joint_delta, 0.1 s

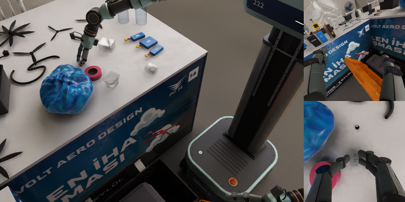R joints 13 48 40 71 -45 67, 477 -686 25, 49 -7 -87, -40 -90 -15, 18, tips 0 -18 145, 12 16 146, -12 16 146. L joints -15 22 90 105 -29 -24, 513 255 89, 83 -48 -29, -56 -74 -36, 126, tips 0 75 145, 12 -74 147, -12 -74 147. Torso joints 765. Camera 826 260 862, -41 -49 -77, -76 65 -1

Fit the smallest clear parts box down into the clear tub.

R492504509502500506485t500507498i500494498m500494498
